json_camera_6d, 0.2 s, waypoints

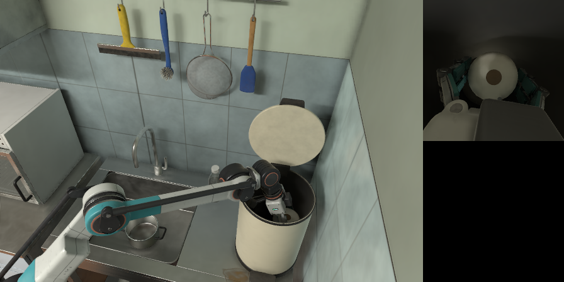R 270 294 1098, 39 75 53, -23 63 -74, 101. Camera 1130, 0 -76 -65
{"arm": {"position": [0.270, 0.294, 1.098], "rotation": [0.891, -0.173, -0.420, -0.225, 0.635, -0.739], "gripper": 0.101}}

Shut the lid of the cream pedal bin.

{"arm": {"position": [0.271, 0.292, 1.098], "rotation": [0.891, -0.174, -0.420, -0.225, 0.635, -0.739], "gripper": 0.101}}
